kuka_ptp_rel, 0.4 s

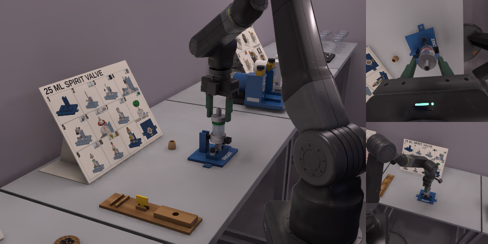R joints 58 35 86 0 58 70, 267 -450 142, 0 0 -100, -80 61 0, 58. Torso joints 455. Base. Camera 350 811 578, 2 -94 -34, -100 -2 0

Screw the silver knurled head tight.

PTP_REL {A1 0.13, A2 0.04, A3 0.08, A4 0.19, A5 -0.21, A6 -47.37}
